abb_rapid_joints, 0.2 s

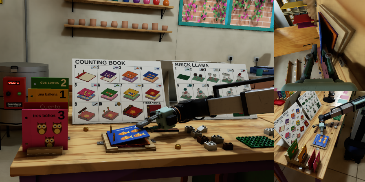R joints 55 73 113 110 82 -72 170, 633 -458 909, 92 34 -21, -23 0 -97, 13. Torso joints 666. Camera 870 413 1202, -23 -96 -17, -97 23 5
MoveAbsJ [55.0,73.0,112.7,109.7,82.2,-72.5,170.4], vmax, fine, tool0;
g_MoveTo 13.0;
Set_torso [666.4];

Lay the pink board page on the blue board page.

MoveAbsJ [56.5,72.7,107.2,104.2,81.9,-73.9,169.9], vmax, fine, tool0;
